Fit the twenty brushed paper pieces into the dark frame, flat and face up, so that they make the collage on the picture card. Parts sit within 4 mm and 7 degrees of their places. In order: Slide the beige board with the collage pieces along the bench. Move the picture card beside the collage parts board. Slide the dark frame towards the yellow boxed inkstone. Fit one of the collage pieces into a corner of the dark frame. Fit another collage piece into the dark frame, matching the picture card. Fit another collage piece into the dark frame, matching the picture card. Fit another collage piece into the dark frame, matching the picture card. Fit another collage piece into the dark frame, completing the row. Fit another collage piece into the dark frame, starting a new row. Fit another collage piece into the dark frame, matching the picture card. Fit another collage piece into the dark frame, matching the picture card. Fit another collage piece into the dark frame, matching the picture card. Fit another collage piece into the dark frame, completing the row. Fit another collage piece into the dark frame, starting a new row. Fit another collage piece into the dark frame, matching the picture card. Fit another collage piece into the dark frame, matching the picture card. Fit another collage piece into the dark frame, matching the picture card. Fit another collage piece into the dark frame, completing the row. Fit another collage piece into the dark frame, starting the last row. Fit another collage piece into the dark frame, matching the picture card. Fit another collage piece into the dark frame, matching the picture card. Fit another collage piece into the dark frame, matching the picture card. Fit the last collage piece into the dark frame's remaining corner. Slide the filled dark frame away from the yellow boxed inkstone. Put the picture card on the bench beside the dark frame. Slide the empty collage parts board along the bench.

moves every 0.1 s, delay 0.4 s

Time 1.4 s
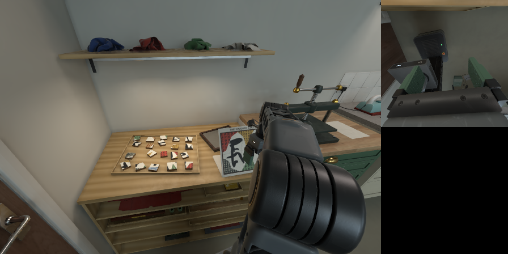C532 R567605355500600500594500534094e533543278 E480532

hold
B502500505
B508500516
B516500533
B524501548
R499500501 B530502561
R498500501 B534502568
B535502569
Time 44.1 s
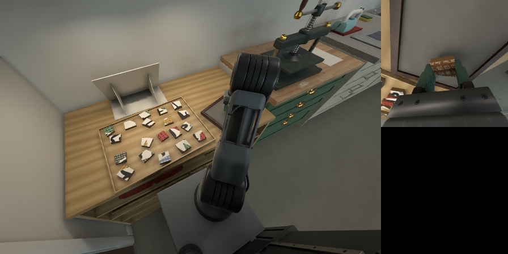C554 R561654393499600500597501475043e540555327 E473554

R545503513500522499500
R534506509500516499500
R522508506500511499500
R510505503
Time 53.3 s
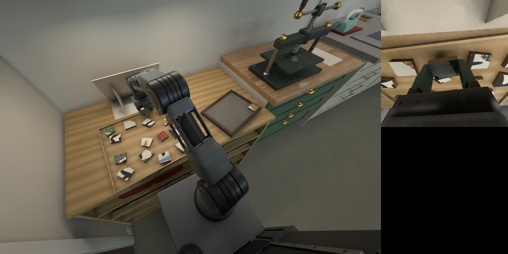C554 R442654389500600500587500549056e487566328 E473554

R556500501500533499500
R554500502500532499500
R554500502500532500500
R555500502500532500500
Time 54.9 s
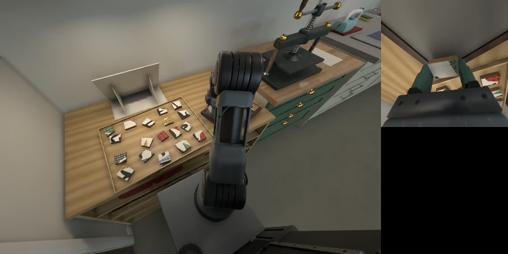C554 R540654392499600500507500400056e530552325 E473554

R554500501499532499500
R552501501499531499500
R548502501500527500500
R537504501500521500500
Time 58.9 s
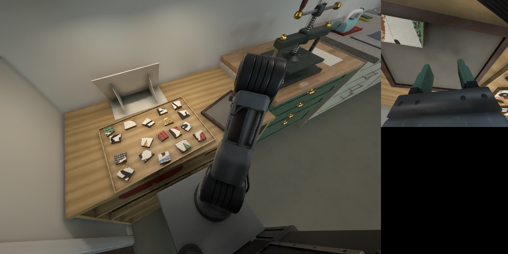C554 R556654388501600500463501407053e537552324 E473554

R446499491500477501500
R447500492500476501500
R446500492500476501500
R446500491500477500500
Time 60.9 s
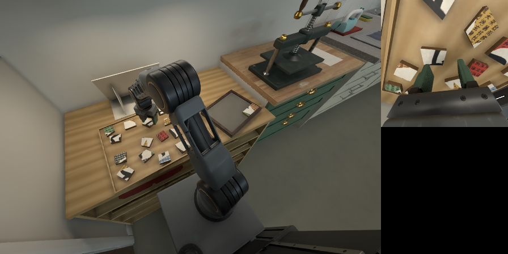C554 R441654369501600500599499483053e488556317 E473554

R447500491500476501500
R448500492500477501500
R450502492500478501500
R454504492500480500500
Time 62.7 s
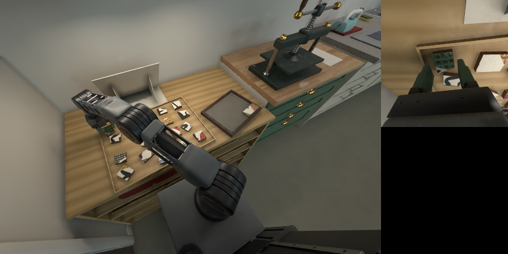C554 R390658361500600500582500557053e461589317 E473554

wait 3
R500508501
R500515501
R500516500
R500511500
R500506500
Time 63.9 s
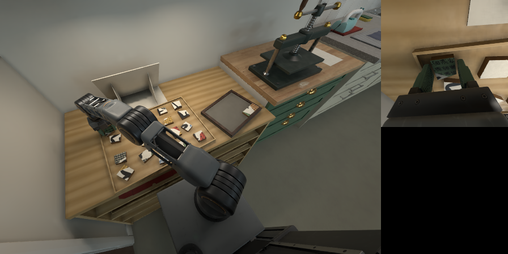C554 R390664361500600500582500557053e460592318 E473554

hold
hold
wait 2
R500500500500500500497
hold
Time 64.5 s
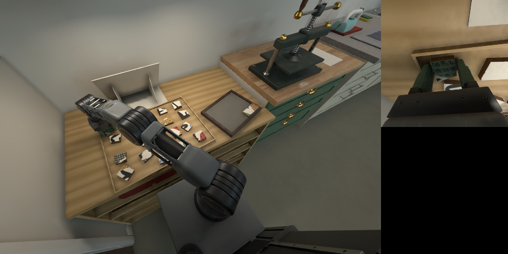C554 R390664361500600500582500557045e460593318 E473554

hold
R501491500
R502482500
R510477501500502500500
R520479503500504500500
R535485505500508500500
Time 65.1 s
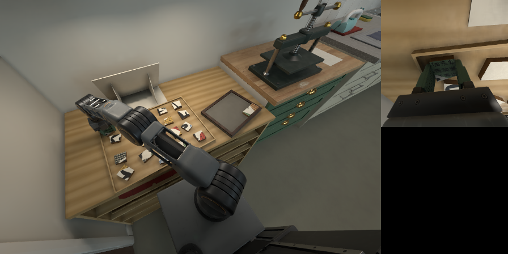C554 R390663361500600500582500557044e460592317 E473554

R548493506500511500500
R554498506500512500500
R555500507500512500500
R555500507500513499500
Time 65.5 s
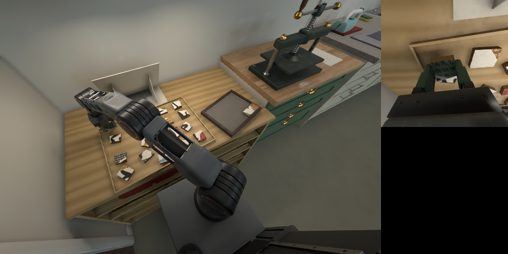C554 R399655362500600500586500551044e466578317 E473554

R555500507500512499500
R555500507500512500500
R554500507499512500500
R554500507499513499500
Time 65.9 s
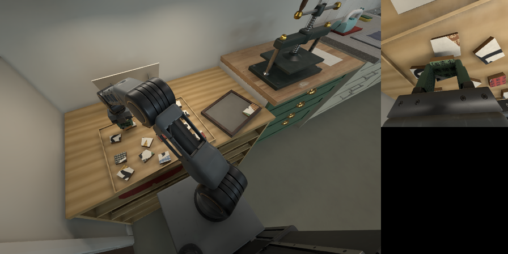C554 R422654365500600500594500535044e478563316 E473554

R554500507500512499500
R555500507500512499500
R554500506500512500500
R554500507500512500500
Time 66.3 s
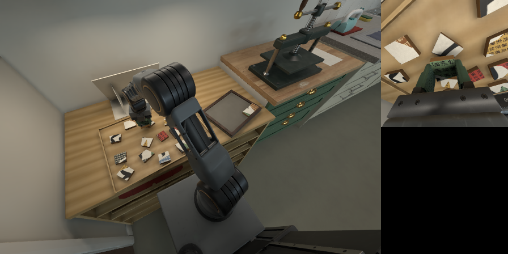C554 R449654368500600500599500515044e491554316 E473554

R554500507500512499500
R555500507500512499500
R554500507500512499500
R554500507500512499500
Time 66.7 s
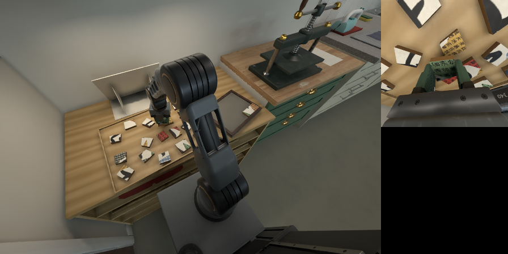C554 R472654371499600500600501497044e502548315 E473554

R554500507500512499500
R554500507500512500500
R555500508500513500500
R555500508500513499500
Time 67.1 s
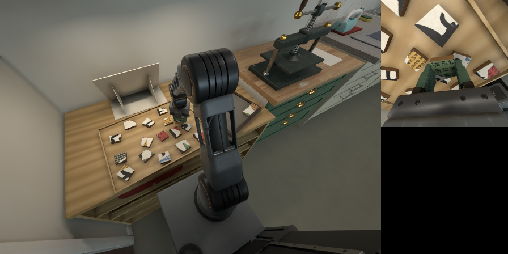C554 R493654374500600500598500481044e512546315 E473554

R554500508500512499500
R554500507500512499500
R555500508500512499500
R555500508500512500500
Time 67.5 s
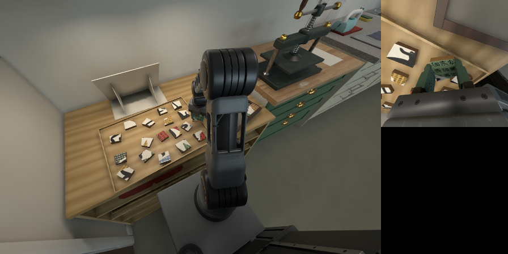C554 R519654377500600500592500460044e521545316 E473554

R554500508500512500500
R555499507500512499500
R554500507500512499500
R552501507500512499500
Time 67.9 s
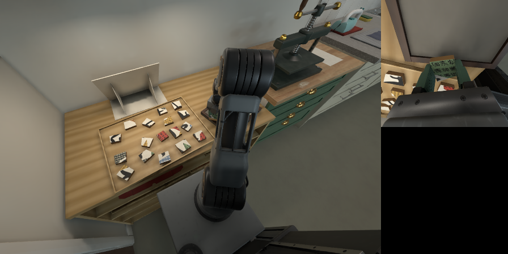C554 R540654380499600500584500446044e530547318 E473554

R548502507500510499500
R536505506500508500500
R523508504500505500500
R511506502
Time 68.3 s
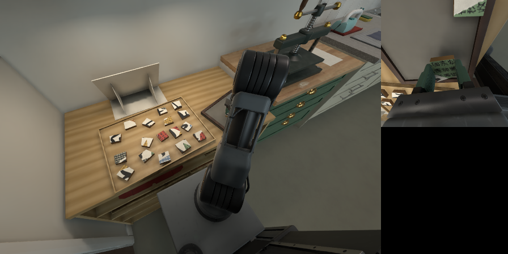C554 R565654383500600500572500430044e540550321 E473554

hold
R500500500
hold
hold
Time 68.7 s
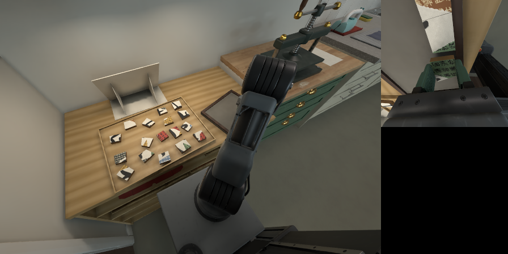C554 R574657384499600500567500426044e546554324 E473554

R500503500
R500507500
R500510500
R500509500
R501507499
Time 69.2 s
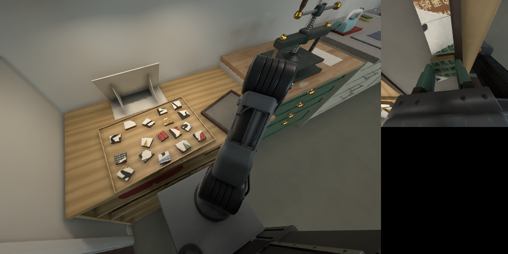C554 R574658384500600500568500426044e546554324 E473554

R502504499
R503502500
R503501501
R502500500
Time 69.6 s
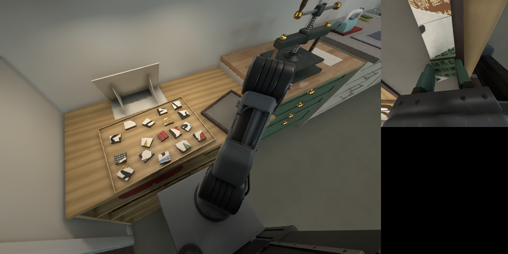C554 R574661384500600500568500426044e547556325 E473554

hold
hold
R501500500500500500505
hold
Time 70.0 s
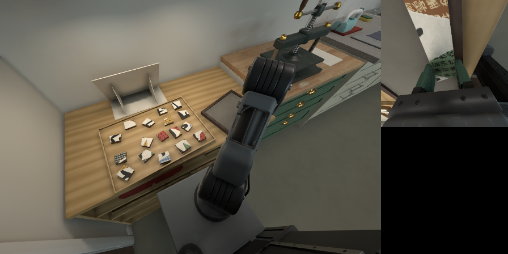C554 R575661384500600500568500426044e547556326 E473554

hold
hold
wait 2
R500492500
R498483499500500500507
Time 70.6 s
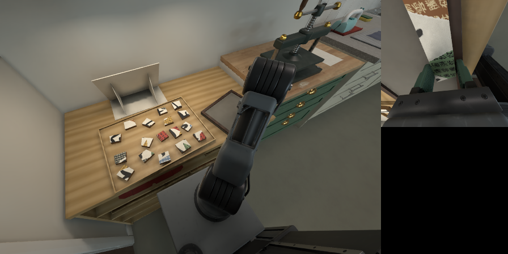C554 R575661384500600500568500426049e547557326 E473554

R488481494
R476486489
R462492483500499500500
R453497479
R449500477500499500500
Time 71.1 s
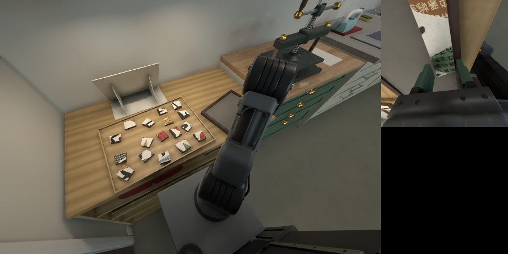C554 R572655382500600500568500426050e545553323 E473554

R450500477500498500500
R450500477
R449500477
R449501477500499500500
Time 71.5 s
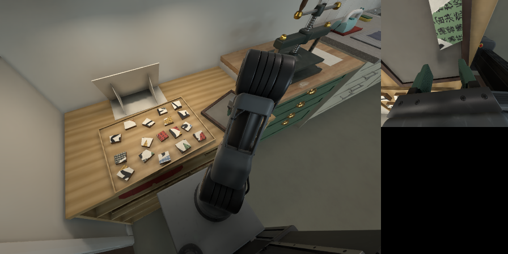C554 R552654373500600500569500427056e536546315 E473554

R449500477
R448500477499499501500
R449500477499498501500
R449500477
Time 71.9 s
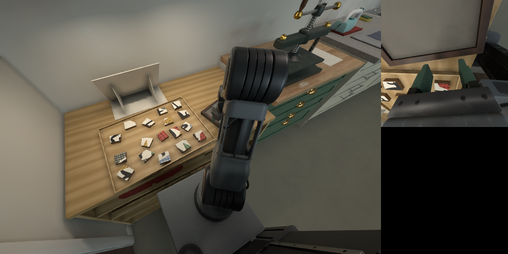C554 R530654363501600501570500429056e527541308 E473554

R449500477500499501500
R449500477500499501500
R448500478
R448500478500499501500
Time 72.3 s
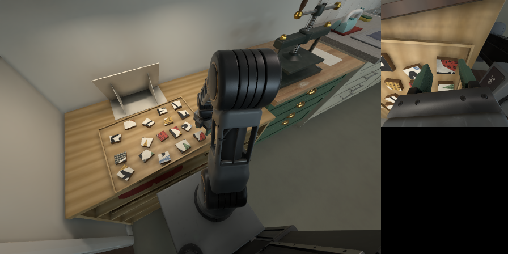C554 R511654354501600500571499430056e520539301 E473554

R448500477500498501500
R449500477
R449500477499499501500
R448500478499499501500
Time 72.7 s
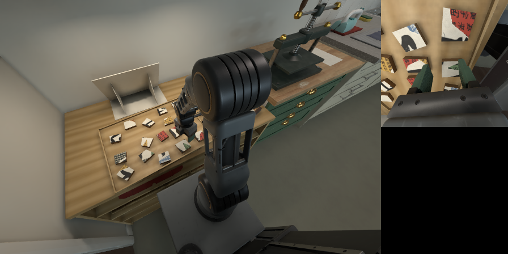C554 R489654344501600501572500431056e514538297 E473554

R448500478
R450502478500499500500
R455503480500498500500
R466507485
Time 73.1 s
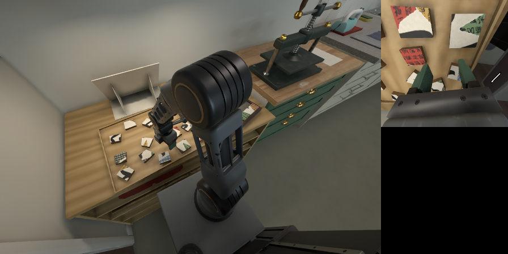C554 R468654334501600501574500432056e506539295 E473554

R478510491
R489508496499500501500
hold
hold
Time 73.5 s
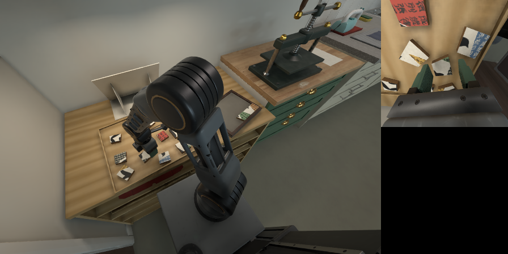C554 R450656326501600501575500434056e496542295 E473554

hold
hold
R499507500
R499514500
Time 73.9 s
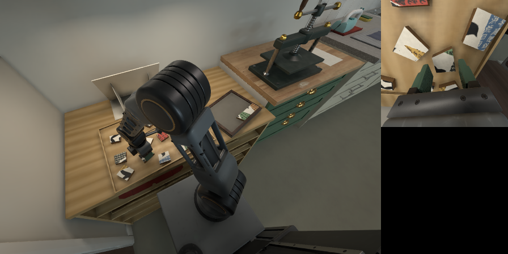C554 R447658325501600500575500434056e494543296 E473554

R499514500
R500510500
R500506500
hold
hold
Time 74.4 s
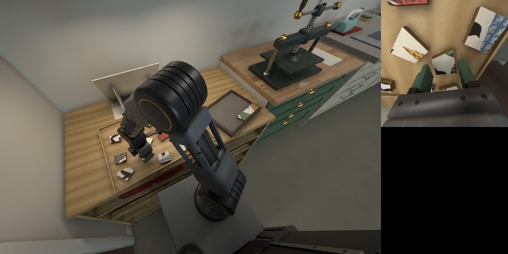C554 R447661325501600500575500434056e491545297 E473554

R500499500500501500489
hold
hold
hold
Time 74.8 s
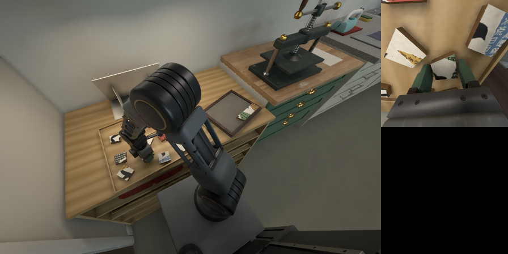C554 R446664325500600500575500434056e490546298 E473554

hold
hold
hold
R500500500500500500497
